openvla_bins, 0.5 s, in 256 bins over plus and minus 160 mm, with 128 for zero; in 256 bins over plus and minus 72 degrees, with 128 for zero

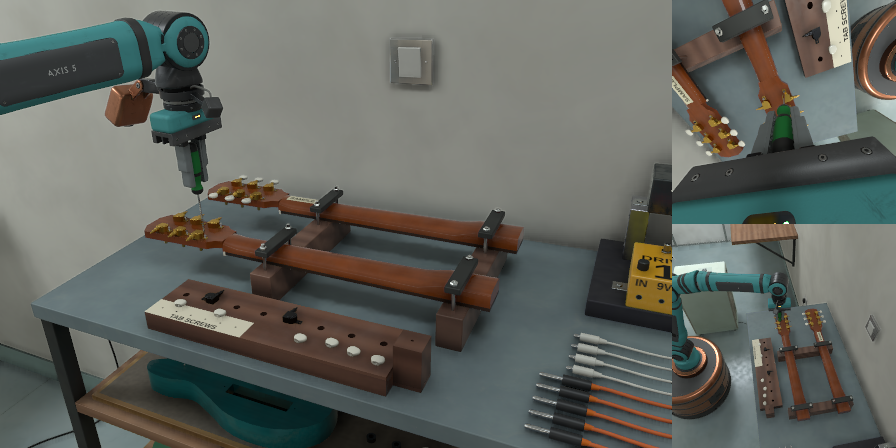R -237 -79 1036, 5 90 43, -54 38 -75, 20. Base. Camera 555, -4 -91 -42

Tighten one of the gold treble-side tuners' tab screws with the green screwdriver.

128 128 128 124 46 89 1 128 128 128
